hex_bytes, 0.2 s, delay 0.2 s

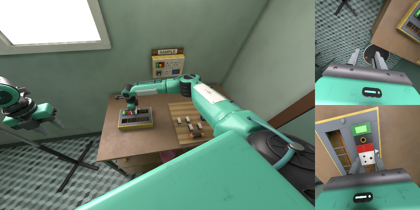R -181 646 502, 0 100 0, -12 0 99, 43. L -433 396 212, 0 100 0, 92 1 40, 48. Base. Head -24 49. Camera 713, 0 75 66, 100 0 0

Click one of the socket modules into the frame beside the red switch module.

802807806800800800B258098008048008008008F5800800800800800
